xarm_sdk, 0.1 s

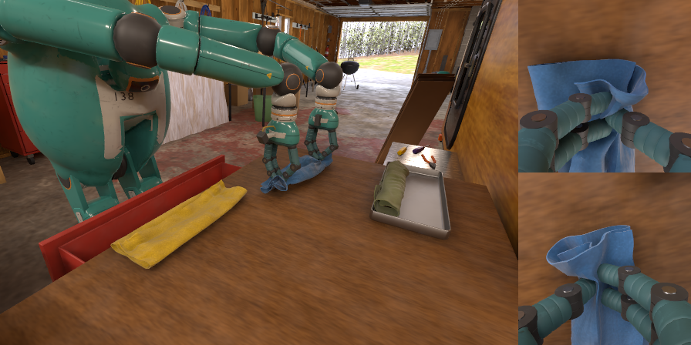R 519 107 839, -1 0 -100, -99 15 1, 0, tips 0 -15 145, 12 1 146, -12 3 146. L 550 309 839, 0 0 -100, 99 -14 0, 0, tips 0 9 142, 12 0 145, -12 -1 142. Base. Camera 810 -473 1138, -47 78 -41, 85 53 3
right.set_servo_cartesian([519.1, 107.4, 839.0, 179.6, -0.1, -98.4])
right.set_gripper_position(0)
right.move_thumb(0.0, -14.7, 144.7)
right.move_index(11.5, 1.3, 146.3)
right.move_middle(-11.5, 2.9, 146.3)
left.set_servo_cartesian([549.7, 308.9, 838.8, 179.8, 0.2, 81.8])
left.set_gripper_position(0)
left.move_thumb(0.0, 9.2, 142.1)
left.move_index(11.5, -0.3, 144.7)
left.move_middle(-11.5, -0.9, 142.5)
base.move(0.0, 0.0, 0.0)

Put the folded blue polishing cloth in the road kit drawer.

right.set_servo_cartesian([518.2, 106.7, 841.3, 179.3, -0.1, -98.5])
right.move_thumb(0.0, 13.1, 129.4)
right.move_index(11.5, -20.4, 133.5)
right.move_middle(-11.5, -18.2, 133.8)
left.set_servo_cartesian([549.4, 308.5, 841.2, 179.9, 0.3, 81.8])
left.move_thumb(0.0, -10.7, 130.5)
left.move_index(11.5, 17.8, 134.4)
left.move_middle(-11.5, 11.3, 135.8)
base.move(0.1, 0.0, 0.0)
